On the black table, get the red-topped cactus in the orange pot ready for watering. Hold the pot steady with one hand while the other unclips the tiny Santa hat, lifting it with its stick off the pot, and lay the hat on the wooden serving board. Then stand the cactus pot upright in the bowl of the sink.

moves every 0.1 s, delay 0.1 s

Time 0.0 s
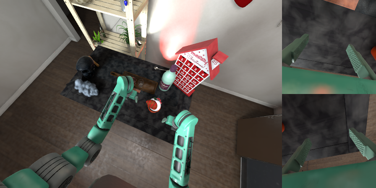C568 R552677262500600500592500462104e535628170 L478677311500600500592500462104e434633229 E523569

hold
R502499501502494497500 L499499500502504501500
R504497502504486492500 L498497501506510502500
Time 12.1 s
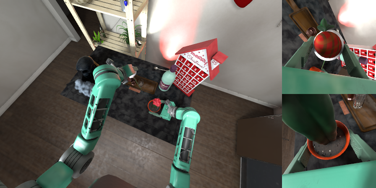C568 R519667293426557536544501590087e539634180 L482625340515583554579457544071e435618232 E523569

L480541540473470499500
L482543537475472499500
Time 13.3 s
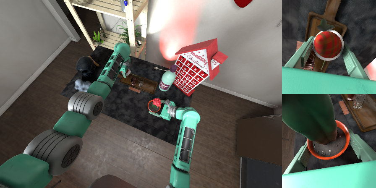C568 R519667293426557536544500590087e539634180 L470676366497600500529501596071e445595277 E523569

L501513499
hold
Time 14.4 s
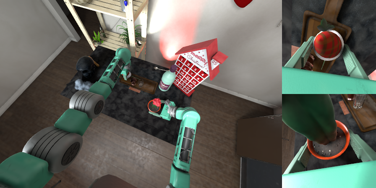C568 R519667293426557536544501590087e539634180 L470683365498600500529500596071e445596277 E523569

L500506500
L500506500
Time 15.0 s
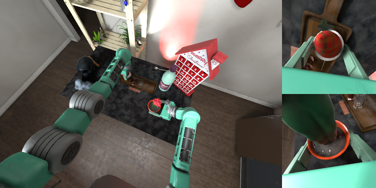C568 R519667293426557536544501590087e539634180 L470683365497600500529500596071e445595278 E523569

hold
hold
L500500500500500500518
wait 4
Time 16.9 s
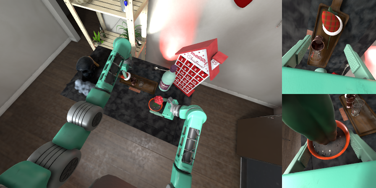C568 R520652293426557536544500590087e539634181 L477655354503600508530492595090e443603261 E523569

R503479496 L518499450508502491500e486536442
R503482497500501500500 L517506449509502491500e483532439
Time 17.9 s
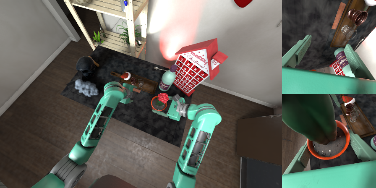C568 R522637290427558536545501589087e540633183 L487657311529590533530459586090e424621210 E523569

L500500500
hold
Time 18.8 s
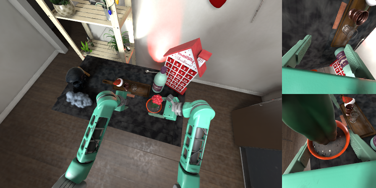C564 R509638292420558518522501598087e552634193 L470658305521590538508459591090e433622191 E509565

E345454
E337452
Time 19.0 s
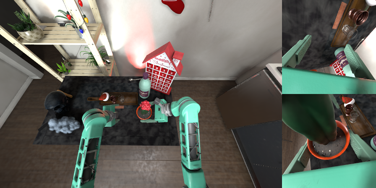C557 R487639289419557487485501599087e565636213 L446659287505590543473459587090e455624168 E486558

R500498501 E336452
E346455
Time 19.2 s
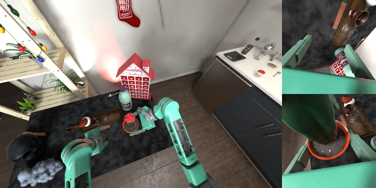C553 R473641283425557466459501591087e568637230 L434661269493590543451459577090e474625157 E471554

E365460
E390467
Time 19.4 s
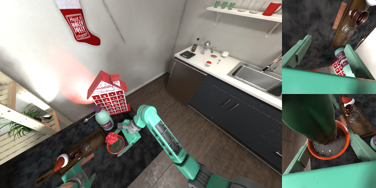C547 R458642270441557443432501573087e565639251 L426663245479590538429459557090e500627151 E452548

E421476
hold
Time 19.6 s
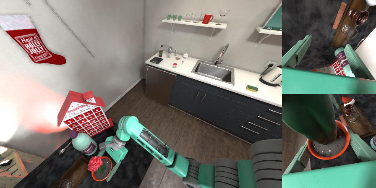C542 R449644256458557429414501552087e557640267 L425664223470590531416459535090e522628153 E436543

hold
hold
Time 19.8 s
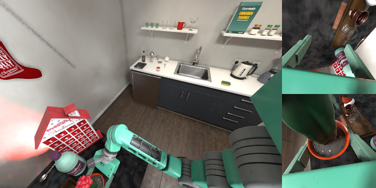C541 R447644253462557427411501547087e555641270 L426664218468590530414459530090e526629154 E433542

hold
hold
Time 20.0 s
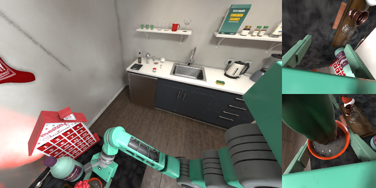C541 R447644252463557427411501545087e554641270 L426665217468590529413459529090e527629155 E432542

hold
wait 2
B500495499
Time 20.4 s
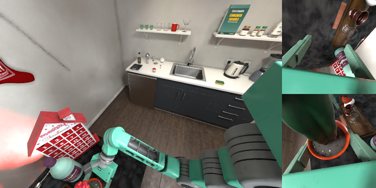C541 R447644252463557427411501545087e554641270 L426665217468590529413459529090e527629155 E432542

B500487498
B500478496
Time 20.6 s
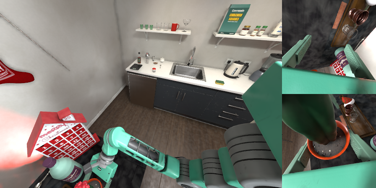C541 R447644252463557427411501545087e555641271 L426664217468590529413459529090e527629155 E432542

B500470495
B500462493
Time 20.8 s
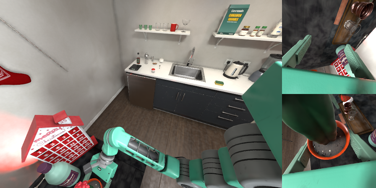C541 R447644252463557427411501545087e554641271 L426664217468590529413459529090e527629155 E432542

B500455492
B500448491
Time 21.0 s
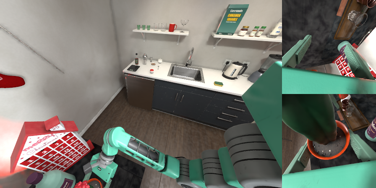C541 R447644252463557427411501545087e553641268 L426665217468590529413459529090e526629152 E432542

B500443490
B500438489
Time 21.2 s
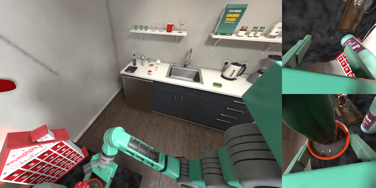C541 R447644252463557427411501545087e553641267 L426665217468590529413459529090e526629152 E432542

B500434488
B500430487
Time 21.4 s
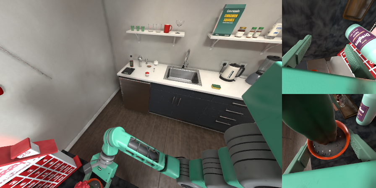C541 R447644252463557427411501545087e554641271 L426664217468590529413459529090e527629155 E432542

B500428487
B500428487
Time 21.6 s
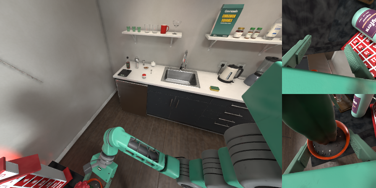C541 R447644252463557427411501545087e554641270 L426665217468590529413459529090e527629155 E432542

B500429487
B500430487
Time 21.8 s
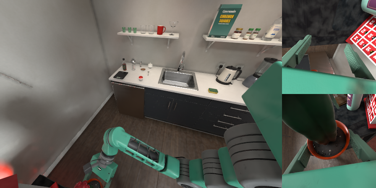C541 R447644252463557427411501545087e554641270 L426665217468590529413459529090e527629155 E432542

B500432488
B500435489
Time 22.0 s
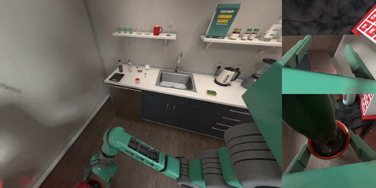C541 R447644252463557427411501545087e553641267 L426665217468590529413459529090e526629151 E432542

B500440489
B500446490
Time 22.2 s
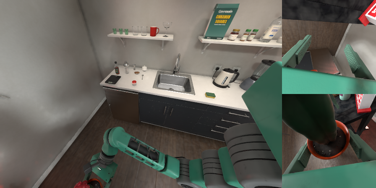C541 R447644253463557427411501545087e554641270 L426665218468590529413459529090e527629155 E432542

B500452491
B500459493
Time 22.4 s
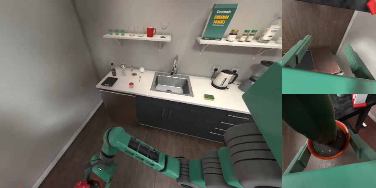C541 R447644252463557427411501545087e553641268 L426665217468590529413459529090e526629152 E432542

B501466494
B501474495
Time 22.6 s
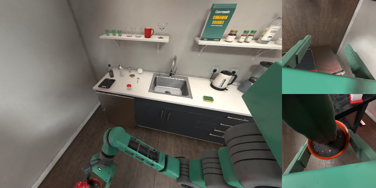C541 R447644252463557427411501545087e554641270 L426665217468590529413459529090e527629155 E432542

B500482497
B500491498
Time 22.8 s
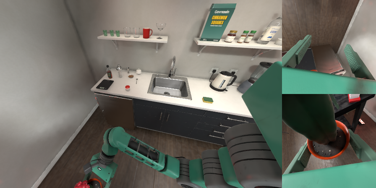C541 R447644253463557427411501545087e554641270 L426665218468590529413459529090e527629154 E432542

B501495498
R499499499 B503491495
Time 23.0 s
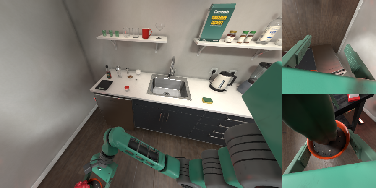C541 R447644252463557427411501545087e554641270 L426665217468590529413459529090e527629155 E432542

B506482489
B509472482
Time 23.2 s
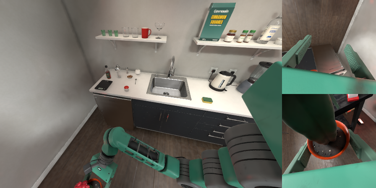C541 R447644252463557427411501545087e554641271 L426665217468590529413459529090e527629155 E432542

B512463477
B515455473
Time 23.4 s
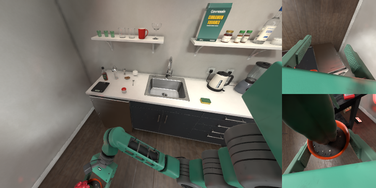C541 R447644252463557427411501545087e555641271 L426664217468590529413459529090e527629155 E432542

B517449469
B518443465
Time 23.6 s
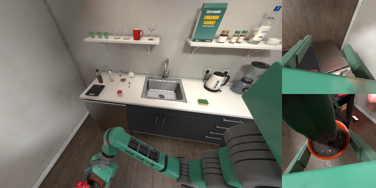C541 R447644252463557427411501545087e554641267 L426664217468590529413459529090e528629151 E432542

B519439462
B520436460
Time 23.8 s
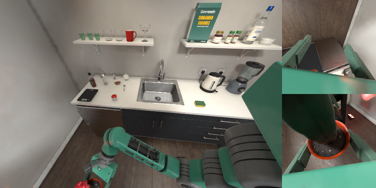C541 R447644252463557427411501545087e555641270 L426665217468590529413459529090e527629155 E432542

B521434459
B521433459
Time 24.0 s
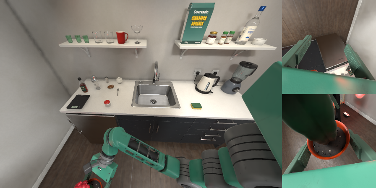C541 R447644252463557427411501545087e555641270 L426665217468590529413459529090e527629155 E432542

B521434459
B520437461
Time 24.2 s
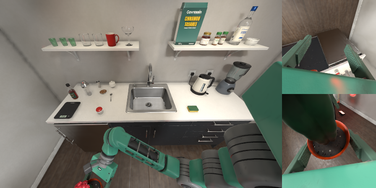C541 R447644253463557427411501545087e554641267 L426665217468590529413459529090e528629151 E432542

B519440462
B517444465
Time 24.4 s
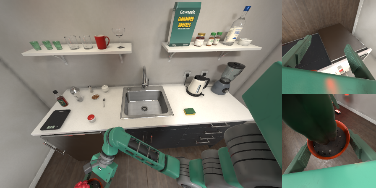C541 R447644252463557427411501545087e555641270 L426665217468590529413459529090e527629155 E432542

B516450469
B514458474
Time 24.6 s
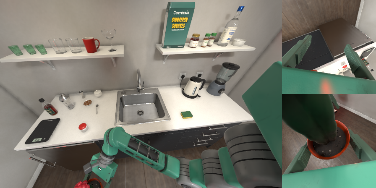C541 R447644253463557427411501545087e554641270 L426665218468590529413459529090e527629155 E432542

B512465478
B508474484
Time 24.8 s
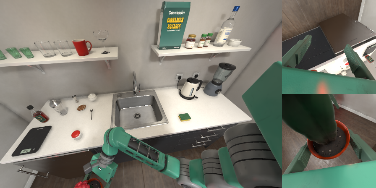C541 R447644253463557427411501545087e554641269 L426665218468590529413459529090e527629153 E432542

B505483489
B503493495
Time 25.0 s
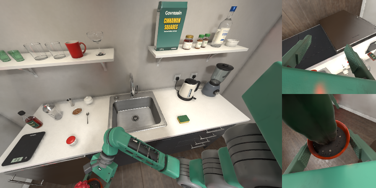C541 R447644253463557427411501545087e554641270 L426665218468590529413459529090e527629155 E432542

hold
hold
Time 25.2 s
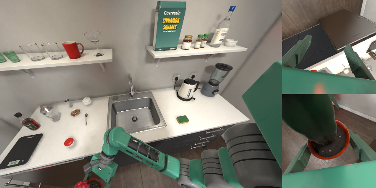C541 R447644252463557427411501545087e555641270 L426665217468590529413459529090e527629155 E432542

hold
hold
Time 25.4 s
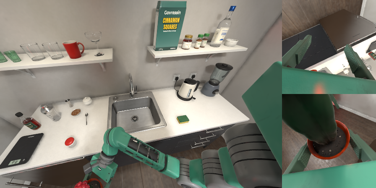C541 R447644252463557427411501545087e554641270 L426665217468590529413459529090e527629155 E432542

hold
hold
R502501510500501500500
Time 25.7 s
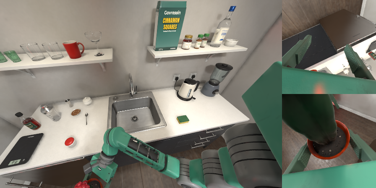C541 R447644252463557427411501545087e554641270 L426665217468590529413459529090e527629155 E432542

R504503522500502500500
R507505536500504500500
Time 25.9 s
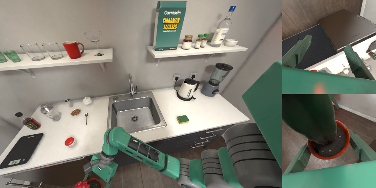C541 R448645256462557427411501546087e555641271 L426665217468590529413459529090e527629155 E432542

R508506545500506500500
R509507554500508500500
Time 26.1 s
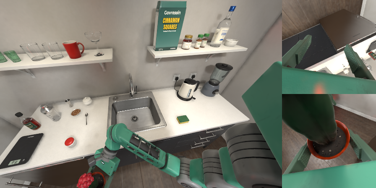C541 R450646265460557429413501550087e556641272 L426665217468590529413459529090e527629155 E432542

R511508561500510500500
R511507564500511500500
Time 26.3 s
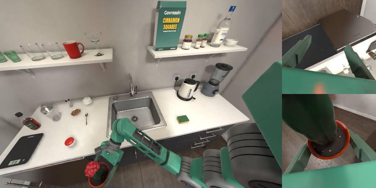C541 R452648277455557432417501555087e557641273 L426665217468590529413459529090e527629155 E432542

R511507565500512500500
R511507565500512500500
